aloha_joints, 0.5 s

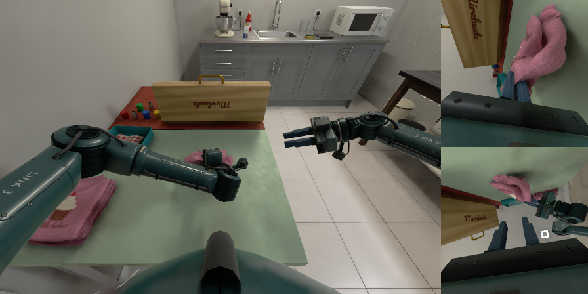R joints 66 62 -76 84 -33 56 -86, 524 -216 996, 19 89 -40, -98 19 -4, 30. L joints 77 10 -111 100 17 -102 20, 520 53 913, 83 32 -45, -48 0 -88, 5. Torso joints 416. Base. Head 0 43. Camera 112 0 1349, 73 0 -68, 0 -100 0
[1.352, 0.182, -1.942, 1.737, 0.304, -1.772, 0.356, 0.05, 1.154, 1.079, -1.334, 1.468, -0.582, 0.970, -1.507, 0.28, 0.416, 0.000, 0.000, 0.000, -0.001, 0.752]

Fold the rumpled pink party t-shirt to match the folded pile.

[1.297, 0.165, -1.982, 1.772, 0.310, -1.810, 0.411, 0.04, 1.156, 1.080, -1.334, 1.471, -0.583, 0.970, -1.504, 0.28, 0.415, 0.000, 0.000, 0.000, -0.001, 0.752]
